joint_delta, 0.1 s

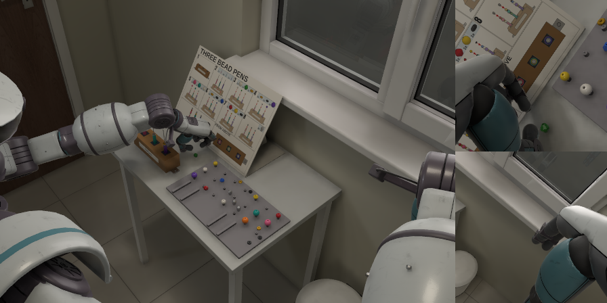R joints 63 103 -20 109 95 -64 16, 594 -582 1175, -1 0 -100, 100 0 -1, 119, tips 21 -14 152, 30 130 154, 6 130 155. L joints 66 35 -40 95 30 -67 5, 834 205 765, 14 23 -96, -88 47 -2, 10, tips 24 -36 133, 26 -80 135, 8 -54 92. Torso joints 417. Base. Camera -16 -640 1823, 57 47 -67, 64 -77 0

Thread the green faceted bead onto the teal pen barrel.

L495473499506400443594499i500500500m500500500
